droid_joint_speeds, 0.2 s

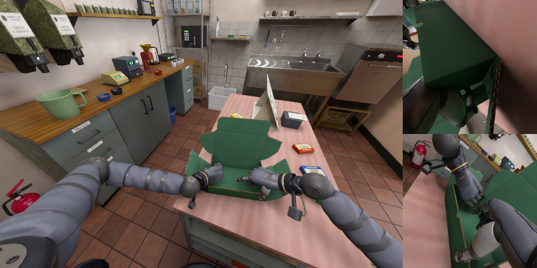R joints 25 47 -36 121 70 -57 -19, 445 -106 84, 11 22 -97, 42 88 24, 60, tips 15 -4 124, 15 99 126, 6 43 74, -10 40 66, -22 39 59. L joints 58 37 -97 113 -13 -52 7, 546 53 43, 88 20 -42, -17 98 12, 0, tips 19 -36 107, 20 -49 107, 7 -45 62, -10 -43 56, -22 -42 51. Torso joints 656. Base. Camera 131 19 598, 75 17 -64, 23 -97 0

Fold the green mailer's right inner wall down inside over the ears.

[-0.07, 0.12, 0.07, 0.24, -0.07, -0.01, 0.23, 0.37, 0.000, 0.000, 0.000, 0.000, 0.000, 0.000, 0.000, 0.000, 0.000, 0.000, 0.000, 0.000, 0.000, 0.000, 0.000, 0.00, 0.00, -0.01, 0.01, 0.00, -0.01, -0.03, 1.00, 0.000, 0.000, 0.000, 0.000, 0.000, 0.000, 0.000, 0.000, 0.000, 0.000, 0.000, 0.000, 0.000, 0.000, 0.000, -0.001, 0.000, 0.000, 0.00]
